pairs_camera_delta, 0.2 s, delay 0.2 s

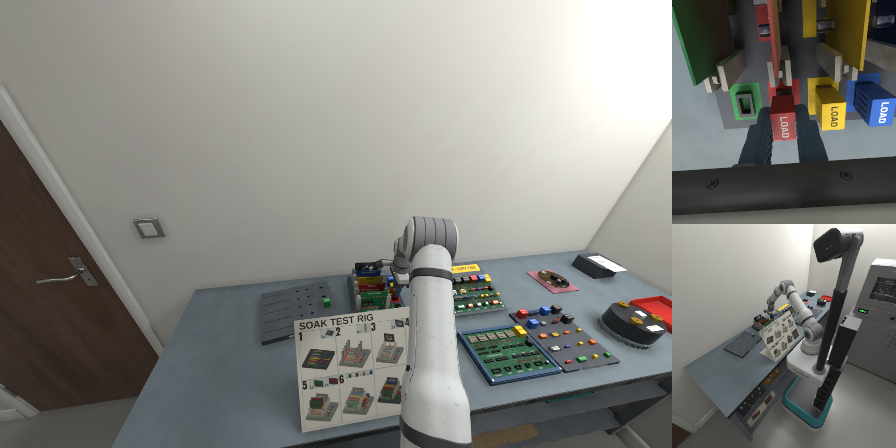R 254 283 944, 0 87 50, -6 -50 87, 19. Base. Camera 791, 0 -87 -49

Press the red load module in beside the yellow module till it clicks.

position x=+0 y=+14 z=+8 rotation rx=-0.2 ry=+0.2 rz=+0.1 grip=-19 | base forward=+0 left=+0 turn_left=+0.0
